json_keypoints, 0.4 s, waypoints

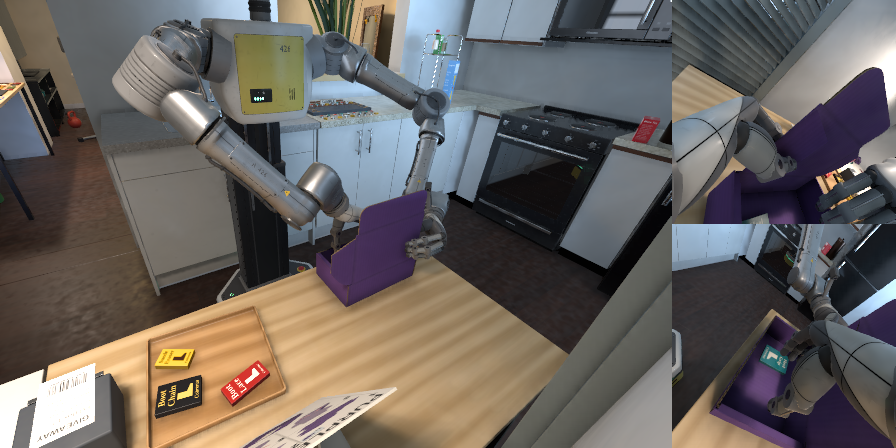R 578 2 915, 1 0 -100, 2 100 0, 72, tips 11 7 134, 25 95 135, 6 95 135, -11 95 131. L 680 118 933, -3 -98 -18, -100 3 0, 3, tips 15 -29 134, 23 -48 134, 6 -48 133, -11 -52 132. Base. Camera 1098 -416 1397, -69 49 -53, 55 83 5
{"right": {"points": [576.8, 1.5, 1035.4, 577.2, -44.3, 915.4, 578.6, 47.4, 915.5], "thumb": [11.5, 7.1, 133.8], "index": [24.9, 94.6, 135.4], "middle": [6.4, 95.3, 135.2], "ring": [-11.3, 95.4, 131.1]}, "left": {"points": [683.6, 236.1, 954.5, 668.3, 118.4, 933.1, 691.6, 117.7, 933.1], "thumb": [15.0, -28.8, 133.9], "index": [23.1, -48.4, 133.7], "middle": [6.3, -48.5, 132.9], "ring": [-11.5, -51.6, 131.7]}, "base": [0.0, 0.0, 0.000]}

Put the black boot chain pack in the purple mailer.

{"right": {"points": [573.8, -110.4, 1036.5, 573.1, -156.5, 916.7, 574.4, -65.2, 916.3], "thumb": [11.6, 7.1, 133.9], "index": [24.9, 94.5, 135.4], "middle": [6.4, 95.6, 135.2], "ring": [-11.2, 95.6, 131.1]}, "left": {"points": [683.4, 236.4, 954.4, 669.9, 118.7, 932.9, 689.9, 118.1, 932.9], "thumb": [16.0, -56.7, 124.0], "index": [19.7, -34.7, 126.5], "middle": [4.3, -34.6, 123.1], "ring": [-11.4, -51.5, 131.6]}}
